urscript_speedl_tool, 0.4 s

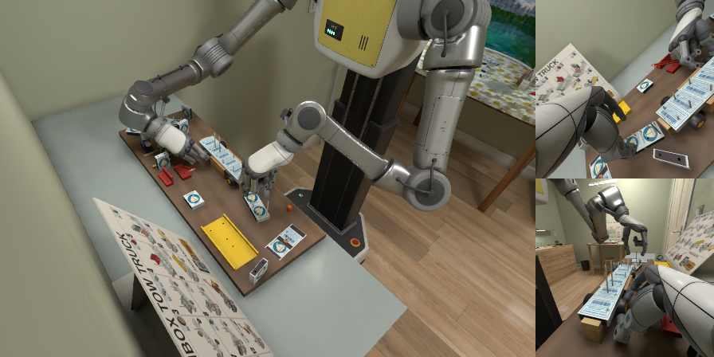R -151 645 737, 60 77 23, 58 -21 -79, 14, tips 16 28 122, 18 70 123, 7 47 72, -11 45 63. L 15 589 554, -2 100 -1, 88 3 47, 29, tips 13 -19 134, 16 -82 136, 7 -47 81, -11 -43 72. Base. Camera 1535, 5 70 71, 100 -7 0

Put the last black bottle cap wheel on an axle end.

speedl(in_tool([0.000, 0.000, -0.002, 0.00, 0.00, 0.00]), a=5) # right
rq_move(227) # right
set_thumb([0.000, -0.005, 0.002]) # right
set_index([-0.001, 0.006, 0.003]) # right
set_middle([0.000, 0.000, 0.000]) # right
set_ring([0.000, -0.001, 0.003]) # right
speedl(in_tool([0.000, 0.000, 0.000, 0.00, 0.00, 0.00]), a=5) # left
rq_move(184) # left
set_thumb([0.000, 0.000, 0.000]) # left
set_index([0.000, 0.000, 0.000]) # left
set_middle([0.000, 0.000, 0.000]) # left
set_ring([0.000, 0.000, 0.000]) # left
set_base([0.000, 0.000, 0.000])
